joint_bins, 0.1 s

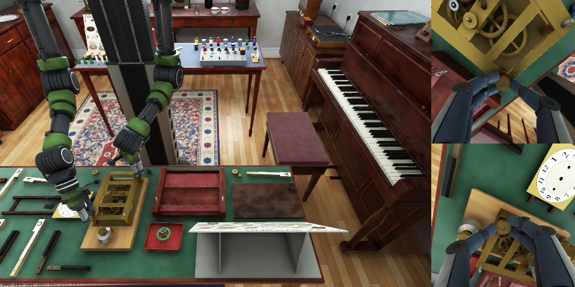R joints -17 13 70 12 -45 161, 582 -56 907, 0 -1 -100, -87 -50 1, 17, tips 0 -19 145, 12 15 146, -12 15 147. L joints -16 0 87 33 -109 59, 391 70 907, 1 0 -100, -79 -62 -1, 16, tips 0 19 145, 12 -14 147, -12 -14 146. Torso joints 817. Base. Camera 981 401 1655, -71 0 -71, 1 100 -1

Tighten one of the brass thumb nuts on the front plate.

132 129 126 155 122 85 4 128 125 129 128 130 129 128 131 130 131 124 133 137 142 151 3 128 129 129 128 125 129 128 126 129 128 128 128 128
